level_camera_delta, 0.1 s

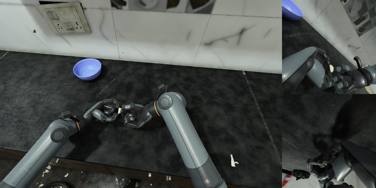R -89 499 285, -99 -5 13, -8 97 -22, 0, tips 17 34 108, 25 56 109, 6 44 67, -13 42 60. L -96 503 291, 99 11 -9, -6 -21 -98, 9, tips 17 -29 108, 26 -64 109, 6 -45 64, -14 -43 57. Camera 584, -1 80 60, 100 1 0

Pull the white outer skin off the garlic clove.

R501500501t501503499i500497499m500500500r500500500 L500500500500500500491t502491496i499509496m500500500r500500499
